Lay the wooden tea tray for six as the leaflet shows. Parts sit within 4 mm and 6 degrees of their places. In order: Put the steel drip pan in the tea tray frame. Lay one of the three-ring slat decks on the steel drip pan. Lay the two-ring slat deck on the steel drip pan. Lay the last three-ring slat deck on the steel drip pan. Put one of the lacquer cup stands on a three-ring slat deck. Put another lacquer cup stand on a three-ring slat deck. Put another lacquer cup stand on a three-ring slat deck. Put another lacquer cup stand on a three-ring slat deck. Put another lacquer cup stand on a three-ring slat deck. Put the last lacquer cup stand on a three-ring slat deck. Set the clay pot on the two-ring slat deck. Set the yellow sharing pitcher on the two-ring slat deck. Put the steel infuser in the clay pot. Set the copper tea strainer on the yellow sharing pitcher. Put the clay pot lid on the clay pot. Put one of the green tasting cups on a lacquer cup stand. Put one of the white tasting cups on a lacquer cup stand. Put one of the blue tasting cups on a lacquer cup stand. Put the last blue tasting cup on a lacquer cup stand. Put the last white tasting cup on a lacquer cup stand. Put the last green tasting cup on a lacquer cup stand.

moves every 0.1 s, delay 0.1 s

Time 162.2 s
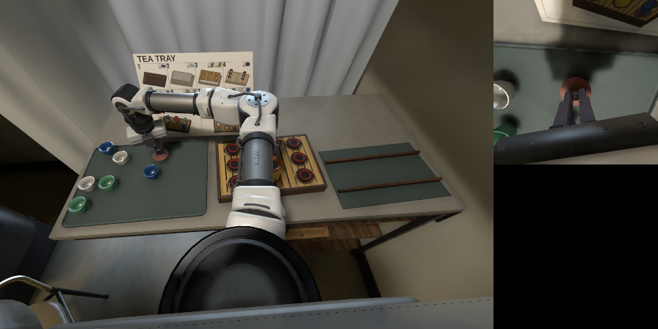C555 R421642366500600500593500537012e507576341

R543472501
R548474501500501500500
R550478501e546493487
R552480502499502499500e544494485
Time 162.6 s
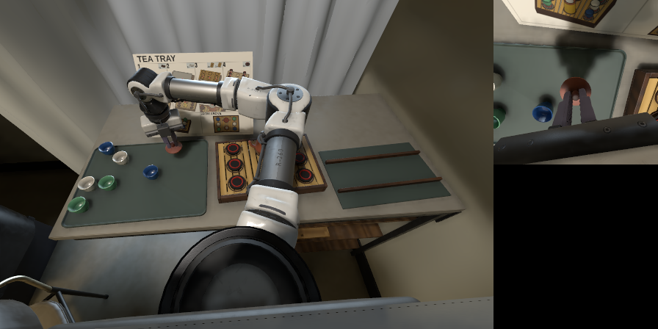C555 R441629366499600501593500536010e527569337

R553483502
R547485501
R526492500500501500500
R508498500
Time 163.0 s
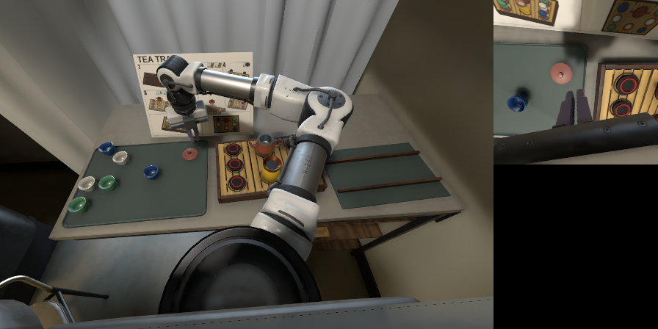C555 R458624367500600500594500534006e540567332

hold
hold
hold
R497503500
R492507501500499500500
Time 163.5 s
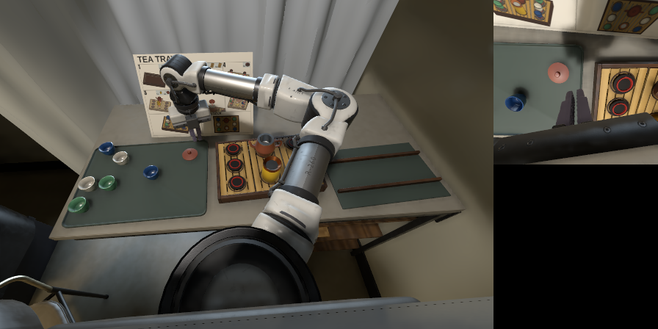C555 R459624367500600500594500533006e542567331

R484515503
R478522504500498500519
R476527504500498500500
R479527504500498500500
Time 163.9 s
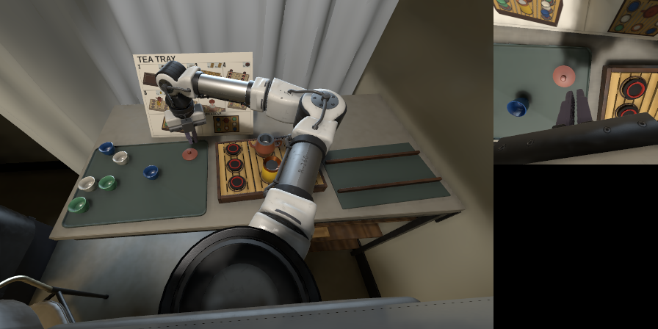C555 R453630368500600500594500535006e537570333

R486522502
R493514501
R497507500
hold
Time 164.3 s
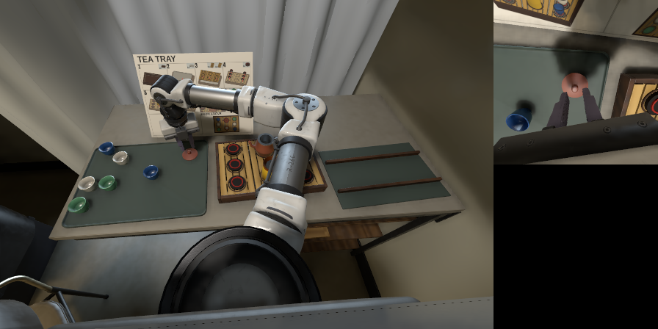C555 R447639368500600499593500537025e531574336

hold
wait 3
R501506500
R501513500501499500500
R500516500
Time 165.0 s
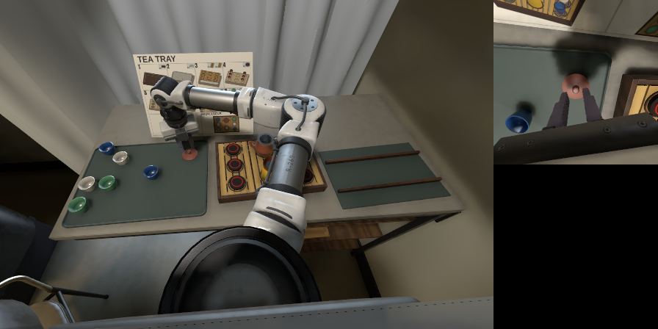C555 R447641369500600500593500537025e531575336

R500513500
R500507501
hold
R500500500
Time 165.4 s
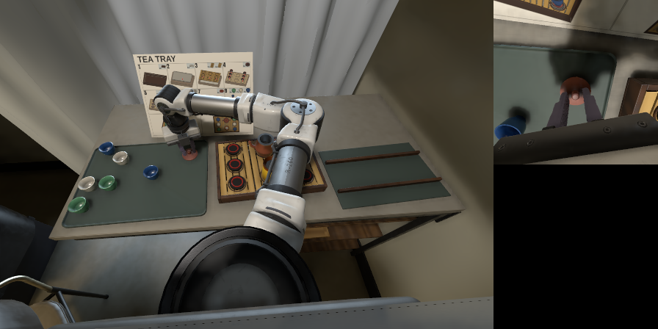C555 R447645369500600501593500537025e531577336

R500500499500500500483
hold
R500500500
hold
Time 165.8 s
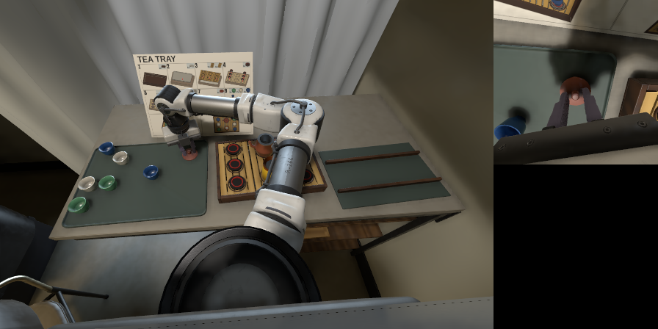C555 R447645369500600501593500537014e531577336

hold
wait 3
R502494500
R505487500
R516477500500501500500
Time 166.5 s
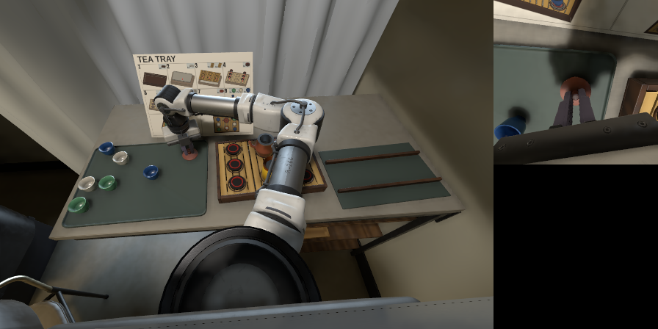C555 R447644369500600501593500537012e531577336

R528471500
R539469500499501500500
R544470500499502500500
R547473499
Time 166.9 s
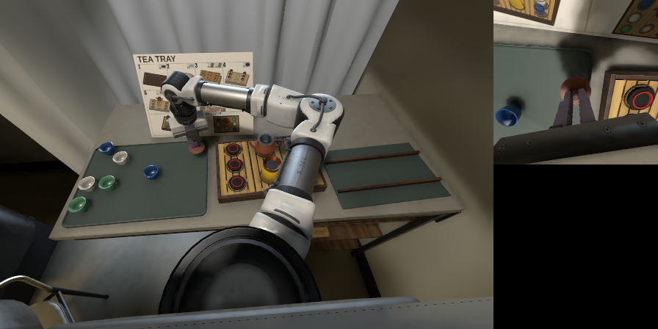C555 R457634369500600500593500536012e540571332

R549475499500502499500e536491476
R550477500
R550478500500502500500
R550480500500502500500
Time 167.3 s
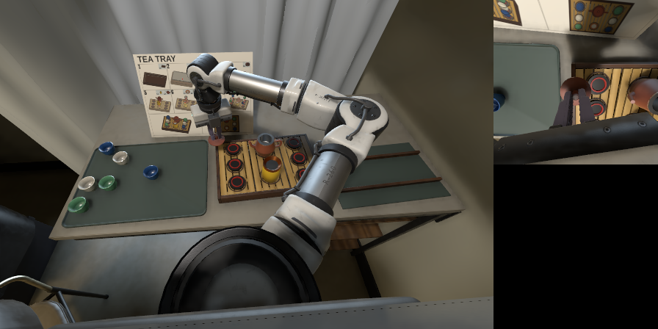C555 R477623368500600500594500534012e555566322

R551481500
R552484500500502499500
R552487500
R550494500500502500500
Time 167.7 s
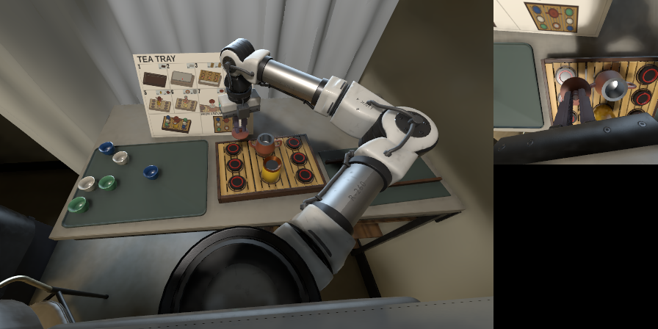C555 R501614368500600501595500531012e569563307

R545501500
R531508501500501500500
R515511501
R504508500
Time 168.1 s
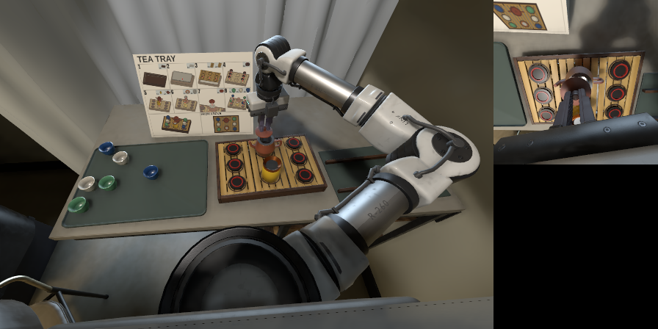C555 R516615368499600501596501529012e575564299

R501503500
hold
R500500500
R500501500
R500505500
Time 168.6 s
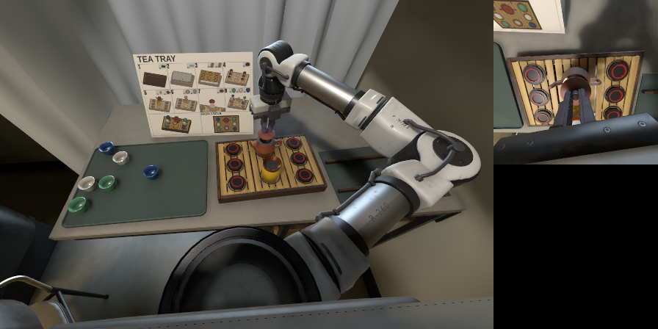C555 R517617368500600501596500529012e575565299

R500509499
R500511499
R501511500
R501510500
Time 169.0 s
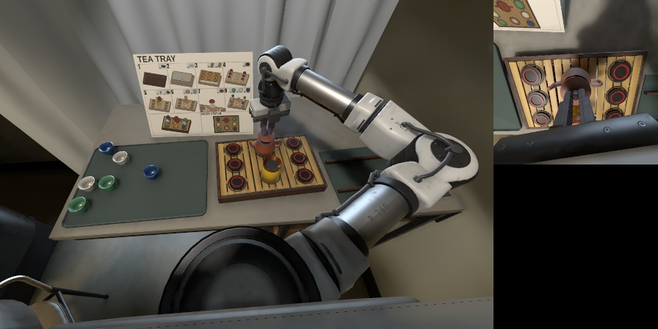C555 R517620368500600501596500529012e575566299

R500509500
hold
R500502500500500500510
R500501500500500500508
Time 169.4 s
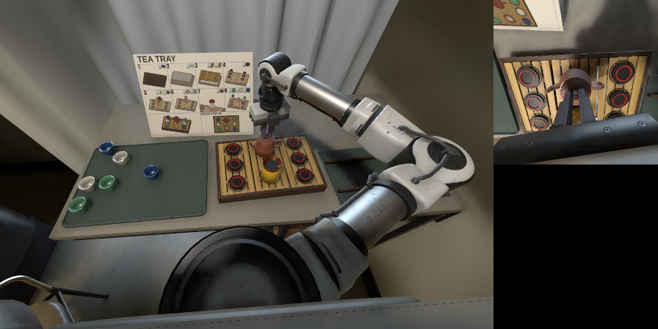C555 R517623368500600501596500529012e576568299

hold
hold
hold
hold
